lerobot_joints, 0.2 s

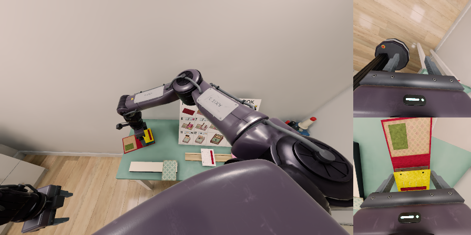R joints 85 3 -118 61 -63 8 -111, 539 -21 837, 0 0 -100, 99 -12 0, 97. L joints 109 82 -127 127 -73 -9 34, 330 331 919, 0 0 -100, 99 -15 0, 70. Torso joints 780. Base. Head -29 52. Camera 122 -33 1484, 54 -30 -79, -48 -88 0
{"right_j1.pos": 85.3, "right_j2.pos": 3.0, "right_j3.pos": -117.6, "right_j4.pos": 61.3, "right_j5.pos": -62.6, "right_j6.pos": 8.5, "right_j7.pos": -111.3, "right_grip.pos": 88, "left_j1.pos": 108.6, "left_j2.pos": 81.7, "left_j3.pos": -127.3, "left_j4.pos": 127.1, "left_j5.pos": -72.9, "left_j6.pos": -9.3, "left_j7.pos": 34.3, "left_grip.pos": 63, "t1.pos": 780.1, "forward.pos": 0.0, "left.pos": 0.0, "turn_left.pos": 0.0, "pan.pos": -28.5, "tilt.pos": 51.6}

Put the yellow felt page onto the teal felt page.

{"right_j1.pos": 84.8, "right_j2.pos": 2.8, "right_j3.pos": -117.8, "right_j4.pos": 60.9, "right_j5.pos": -62.3, "right_j6.pos": 8.4, "right_j7.pos": -111.5, "right_grip.pos": 83, "left_j1.pos": 108.6, "left_j2.pos": 81.7, "left_j3.pos": -127.3, "left_j4.pos": 127.1, "left_j5.pos": -72.9, "left_j6.pos": -9.3, "left_j7.pos": 34.3, "left_grip.pos": 63, "t1.pos": 780.1, "forward.pos": 0.0, "left.pos": 0.0, "turn_left.pos": 0.0, "pan.pos": -28.4, "tilt.pos": 51.6}
